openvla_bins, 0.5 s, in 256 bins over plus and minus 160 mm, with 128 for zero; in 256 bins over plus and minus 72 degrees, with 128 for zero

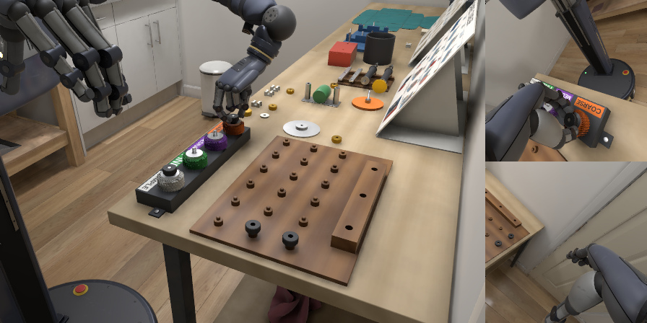R -169 -68 390, 0 86 51, 96 14 -24, 96, tips 15 -12 123, 21 106 124, 4 106 125, -13 107 122, -28 104 102. L -21 -108 953, 0 86 51, 88 -25 41, 22, tips 17 -27 124, 24 -65 125, 6 -64 125, -10 -40 63, -21 -39 57. Base. Camera 472, -1 -86 -51

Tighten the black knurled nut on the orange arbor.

128 128 128 128 128 128 255 128 128 128 128 128 128 128 128 128 128 128 128 128 128 128 128 128 128 128 160 147 5 131 103 119 126 139 124 127 139 123 128 128 125 129 128 125 128 128 128
